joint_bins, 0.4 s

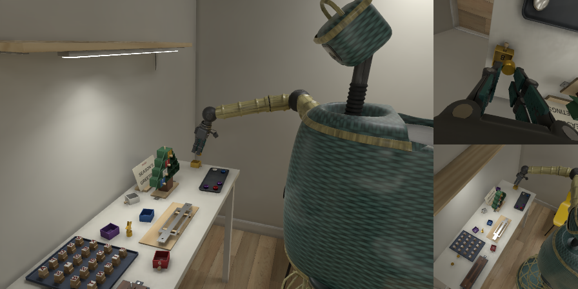R joints 109 71 59 92 -89 -60 16, 791 -576 112, 30 3 -95, -9 100 0, 25. Torso joints 663. Base. Camera 106 847 722, 35 -87 -34, -92 -38 3

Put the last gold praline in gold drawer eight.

124 122 127 116 134 133 119 53 128 128 128 128
